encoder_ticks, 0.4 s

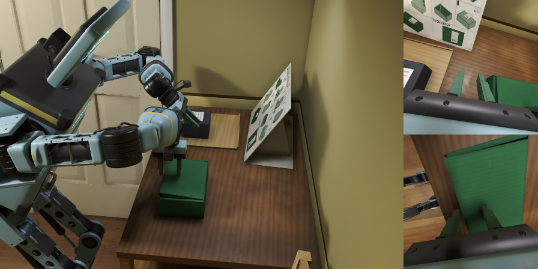R joints 134 12 -108 98 103 -74 -11, 460 -2 101, -1 0 -100, 100 5 -1, 50. L joints 112 55 -80 134 46 -87 80, 520 218 174, 70 2 -71, 4 -100 1, 29. Torso joints 382. Base. Camera 700 -1239 1041, -9 84 -53, 99 12 2
3567,2180,820,3161,3222,1208,1925,50,3320,2671,1133,3568,2570,1056,2954,29,382,0,0,2048

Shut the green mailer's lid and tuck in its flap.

3567,2175,819,3117,3245,1194,1881,45,3321,2671,1134,3568,2571,1056,2954,29,382,0,0,2048
